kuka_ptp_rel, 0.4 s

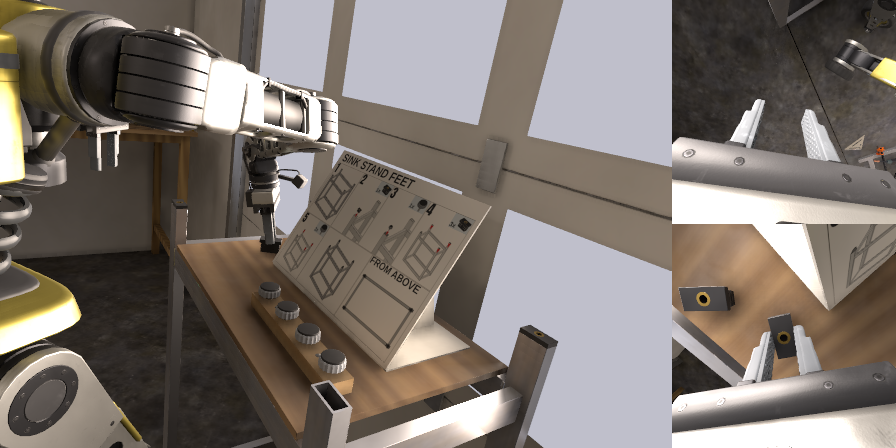R joints 82 10 -105 63 -100 77 -59, 537 -82 43, 8 -18 -98, -90 -43 0, 25. L joints 101 66 -106 122 -89 83 -19, 368 262 165, 0 0 -100, -96 -26 0, 46. Torso joints 397. Base. Camera -346 -613 421, 88 37 -30, 42 -89 14

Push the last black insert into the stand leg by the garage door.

R: PTP_REL {A1 5.32, A2 8.82, A3 3.38, A4 17.46, A5 3.89, A6 3.81, A7 3.85}
R: GRIP(0.0)
L: PTP_REL {A1 -0.02, A2 0.01, A3 -0.01, A4 -0.05, A5 0.01, A6 -0.02, A7 -0.06}
